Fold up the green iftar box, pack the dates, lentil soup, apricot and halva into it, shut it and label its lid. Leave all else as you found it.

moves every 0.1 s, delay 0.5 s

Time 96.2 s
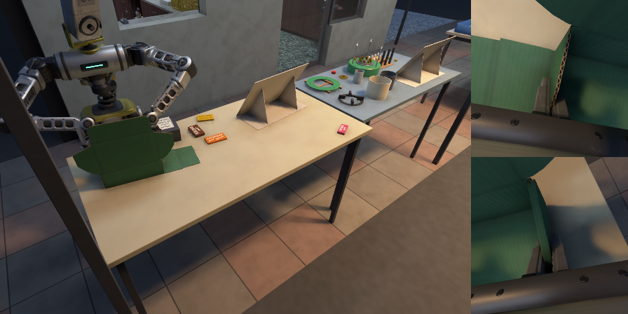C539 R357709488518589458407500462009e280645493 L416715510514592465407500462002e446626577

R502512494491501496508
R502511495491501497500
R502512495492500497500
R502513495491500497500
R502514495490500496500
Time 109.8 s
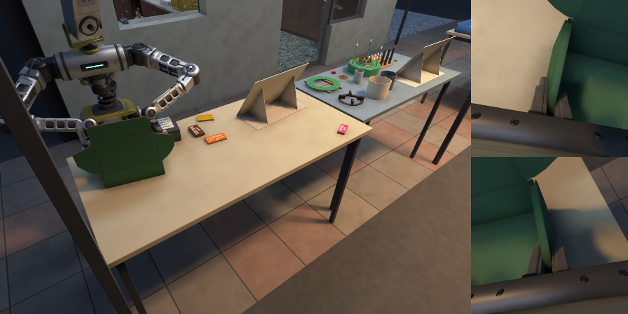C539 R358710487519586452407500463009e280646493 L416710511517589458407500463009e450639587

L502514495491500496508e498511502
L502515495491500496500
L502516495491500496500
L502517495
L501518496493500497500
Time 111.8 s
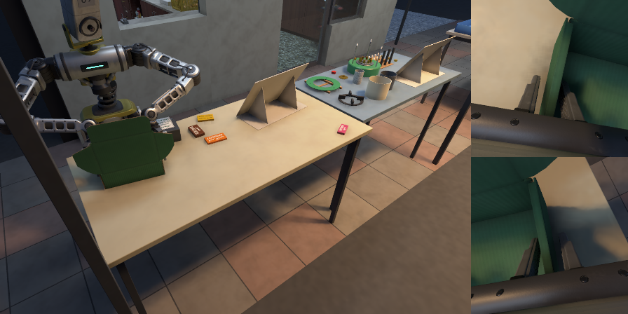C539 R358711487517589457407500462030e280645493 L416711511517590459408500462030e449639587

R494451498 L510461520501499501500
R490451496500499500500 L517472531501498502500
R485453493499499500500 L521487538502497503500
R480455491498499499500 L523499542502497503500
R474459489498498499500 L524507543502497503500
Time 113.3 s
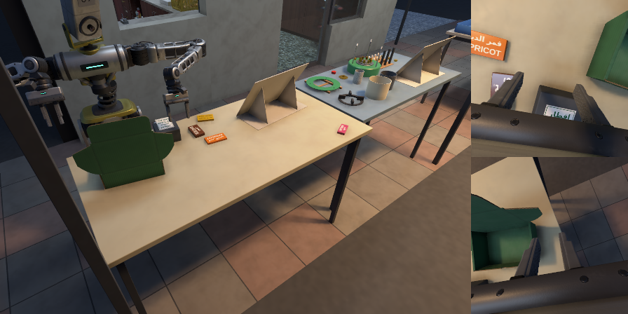C539 R333641481521588457410500456030e253615497 L436683557509595470412493453079e452624642

L507526513501499501500
R500501499 L502515504
hold
L500500500
hold
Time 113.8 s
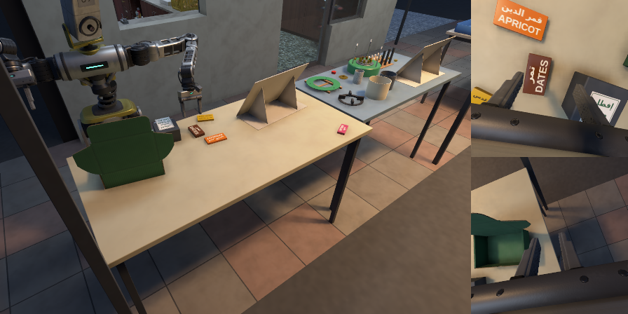C539 R319623475524585454411500454030e242611504 L448691579506596473415491448079e439624665

hold
hold
hold
L500500501
hold
hold
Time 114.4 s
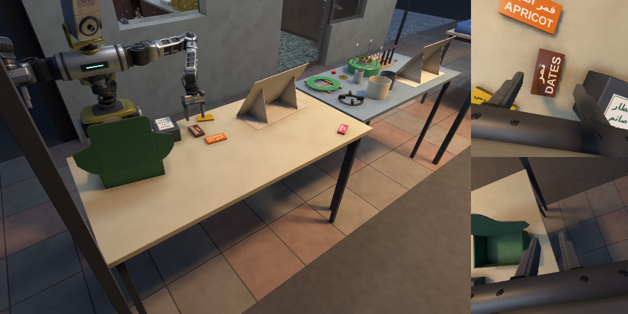C539 R318622474524585454411500454030e242611504 L449698583506596474416491447079e438623665

hold
L499511498
L499522497500501500500
L499527496
L498526497
L499524498
L500521500500500500497
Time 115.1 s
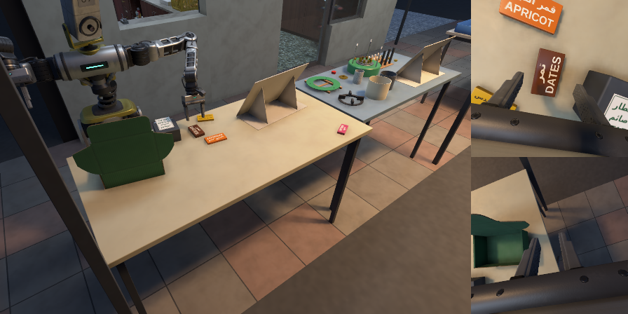C539 R318622474524585454411500454030e242611504 L449699583506596474416491447079e438623666

L500514500
L500508500
R500500500
L500501500
L500500500500500500497
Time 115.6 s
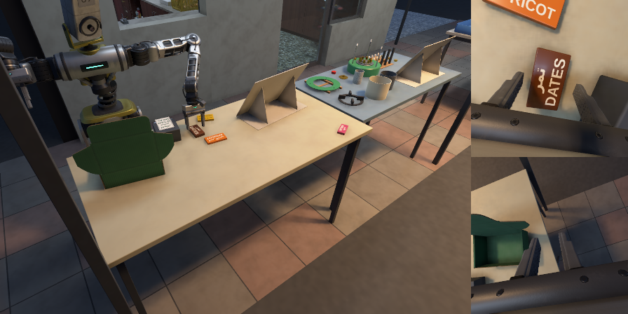C539 R318622474524585454411500454030e242611504 L449713581505596474415491448079e443624659

hold
L500500500500500500497
hold
L500500500500500500497
hold
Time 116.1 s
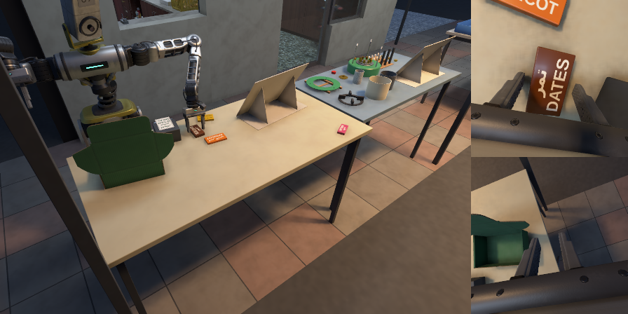C539 R318622474524585454411500454030e242611504 L449716582505596474415491448073e445624657

L500500500500500500497
hold
L500500500500500500497
hold
L500500500500500500497
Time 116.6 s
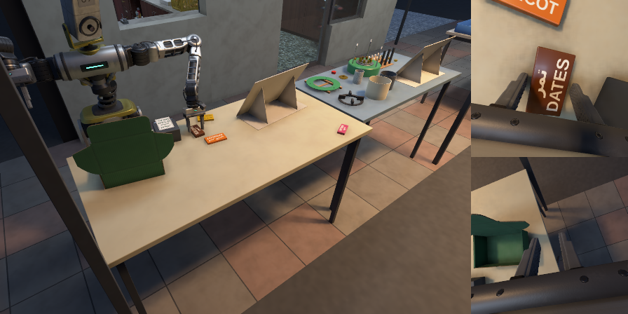C539 R318622474524585454411500454030e242611504 L449716582505596474415491448067e445624657

hold
L500500500500500500497
hold
hold
hold
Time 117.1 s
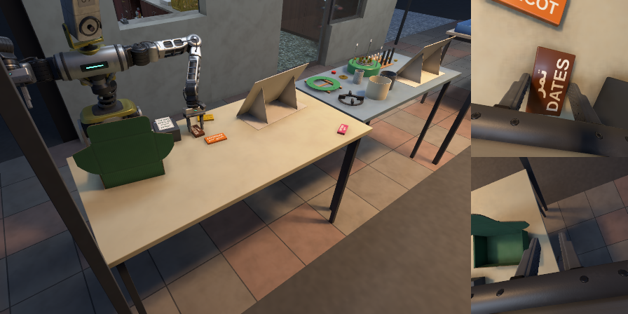C539 R318622474524585454411500454030e242611504 L449716582505596474415491448058e445624657

L500492500
L500482499
L498468496500499499500
L496457491501499499500
L491457481502498499500
L486463472503497499500
L482472465504497498500
L480480461504496498500
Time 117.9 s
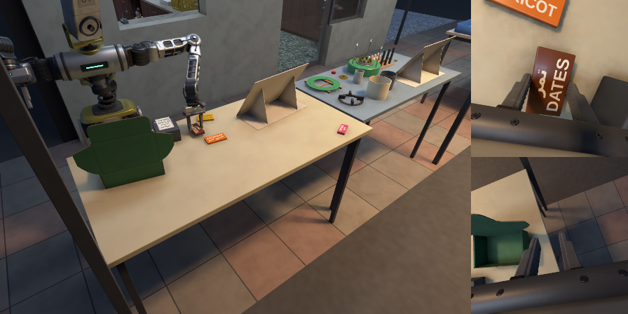C539 R318622474524585454411500454030e242611504 L449712581505596474415491448057e444624658

L477487458503495499500
L475492457502495499500e519498437
L473495458501496500500e512497438
L471497459500496501500e506498441
L466499462498496503500e501500447
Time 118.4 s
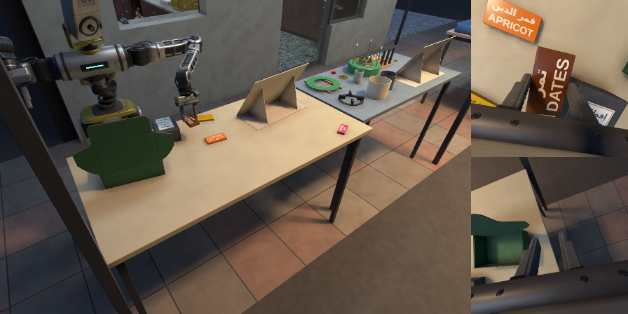C539 R318622474524585454411500454030e242611504 L443692570509597479417495444057e448624651

L463498464495496505500e497499454
L459498468494498506500
L457498470493500506500
L457497471494503505500
L458494471495505502500
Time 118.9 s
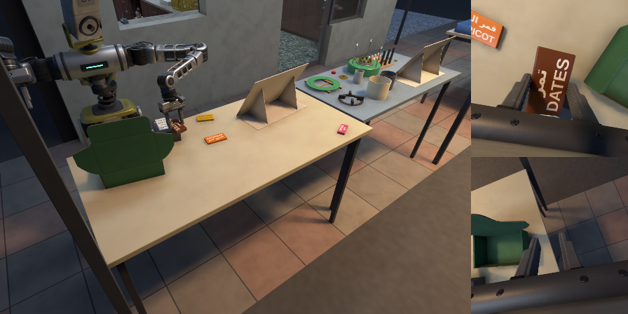C539 R318622474524585454411500454030e242611504 L429688547511598484423498437057e457624619

L459494470497507499500
L461494468499509497500e477495451
L463496467501510496500
L464500467502510494500
L466508467502510494500
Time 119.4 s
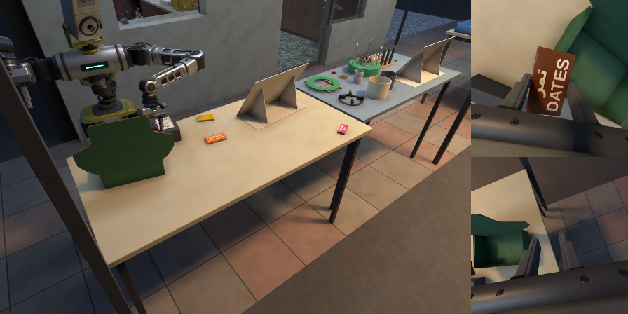C539 R318622474524585454411500454030e242611504 L408687528503597474424485436057e454625596

L469518469503510494500
L476530475503508495500
L483539482502506496500
L490541490501504497500
L496539496
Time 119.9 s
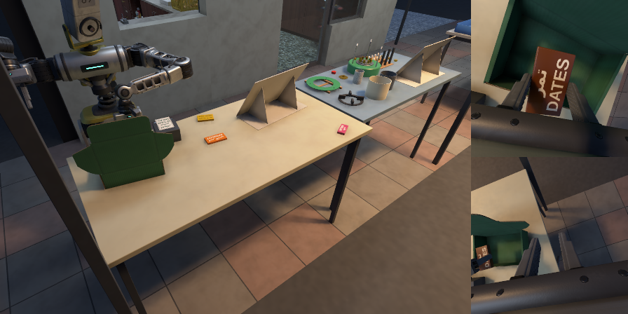C539 R318622474524585454411500454030e242612504 L387685510504596473414490449057e441624569

L500534499
L501529500
L500520500
L500511500e498502500
hold
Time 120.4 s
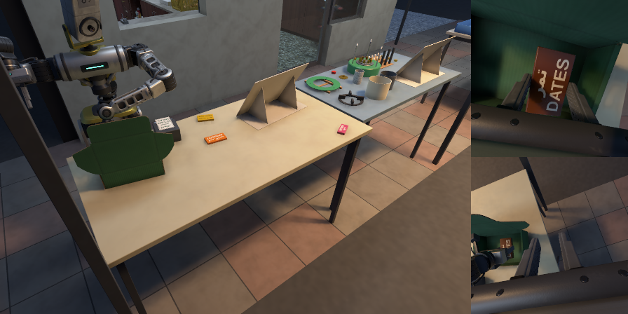C539 R318622474524585454411500454030e242612504 L375701498509597477408500461057e424632555

hold
hold
hold
L500501500500500500514
hold
